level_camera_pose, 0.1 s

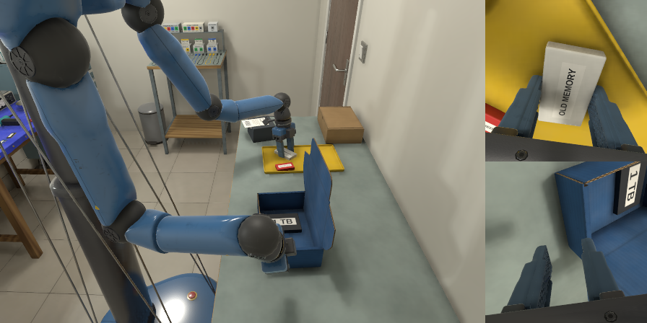R 73 610 505, 26 84 48, -5 -48 87, 34. L 164 725 1164, 11 99 -13, 75 0 66, 49. Base. Camera 745, -2 55 83, 100 3 0
R518653376526584548495452587034 L541681541511599487575500566049 B500500500

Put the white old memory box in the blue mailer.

L541679541511599487575500566045
